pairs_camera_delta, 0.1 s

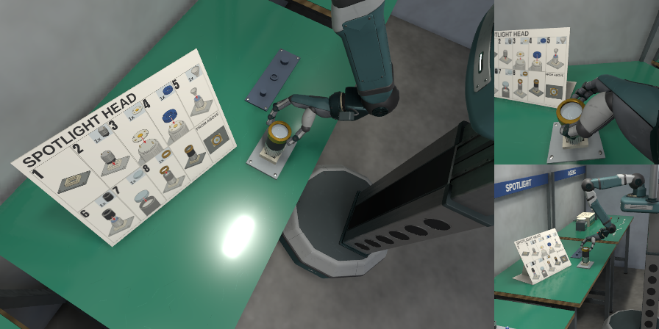R 86 -88 731, -59 66 46, -62 -74 27, 55, tips 14 10 124, 24 80 126, 6 80 125. Camera 757, 8 -39 -92

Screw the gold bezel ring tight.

position x=-2 y=+1 z=-1 rotation rx=+9.0 ry=+4.6 rz=-10.3 grip=+7 thumb thumb_x=+0 thumb_y=-4 thumb_z=+0 index index_x=+0 index_y=+4 index_z=+0 middle middle_x=+0 middle_y=+4 middle_z=+0
